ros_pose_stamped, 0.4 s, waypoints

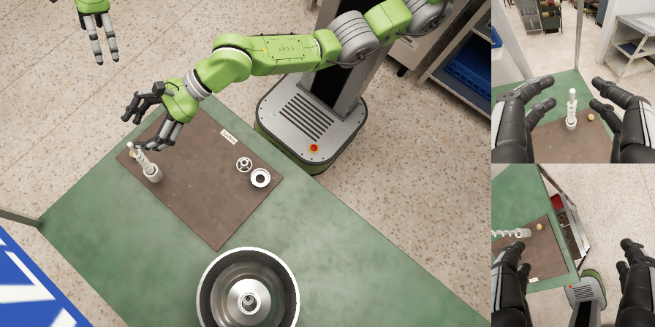R 629 -351 254, 34 14 -93, -33 -91 -26, 126, tips 18 -74 147, 18 74 147, -18 74 147, -18 -74 147. L 733 -81 296, 83 -32 -46, -35 -94 1, 51, tips 19 33 147, 18 -34 147, -18 -33 147, -18 33 146. Base. Camera 816 293 1033, -23 -20 -95, -67 74 1
right_pose: {position: {x: 0.6294, y: -0.3507, z: 0.2541}, orientation: {x: -0.965, y: 0.185, z: -0.154, w: 0.105}}
right_gripper: {position: 0.1261}
right_thumb: {thumb_x: 0.0184, thumb_y: -0.0739, thumb_z: 0.1467}
right_index: {index_x: 0.0184, index_y: 0.0737, index_z: 0.1467}
right_middle: {middle_x: -0.0184, middle_y: 0.0737, middle_z: 0.1467}
right_ring: {ring_x: -0.0184, ring_y: -0.0737, ring_z: 0.1467}
left_pose: {position: {x: 0.7334, y: -0.0806, z: 0.2964}, orientation: {x: 0.840, y: -0.151, z: 0.513, w: 0.096}}
left_gripper: {position: 0.0507}
left_thumb: {thumb_x: 0.0185, thumb_y: 0.0329, thumb_z: 0.1467}
left_index: {index_x: 0.0184, index_y: -0.0338, index_z: 0.1467}
left_middle: {middle_x: -0.0184, middle_y: -0.0331, middle_z: 0.1467}
left_ring: {ring_x: -0.0184, ring_y: 0.0332, ring_z: 0.1464}
base: {forward: 0.0000, left: 0.0000, turn_left: 0.000}

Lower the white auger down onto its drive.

right_pose: {position: {x: 0.6296, y: -0.3510, z: 0.2539}, orientation: {x: -0.965, y: 0.185, z: -0.154, w: 0.104}}
right_index: {index_x: 0.0184, index_y: 0.0736, index_z: 0.1467}
right_middle: {middle_x: -0.0184, middle_y: 0.0736, middle_z: 0.1467}
left_pose: {position: {x: 0.7578, y: -0.0906, z: 0.2746}, orientation: {x: 0.846, y: -0.109, z: 0.517, w: 0.067}}
left_gripper: {position: 0.0264}
left_thumb: {thumb_x: 0.0185, thumb_y: 0.0243, thumb_z: 0.1464}
left_index: {index_x: 0.0184, index_y: -0.0238, index_z: 0.1465}
left_middle: {middle_x: -0.0184, middle_y: -0.0241, middle_z: 0.1465}
left_ring: {ring_x: -0.0184, ring_y: 0.0243, ring_z: 0.1462}
base: {forward: 0.0001, left: 0.0001, turn_left: 0.000}
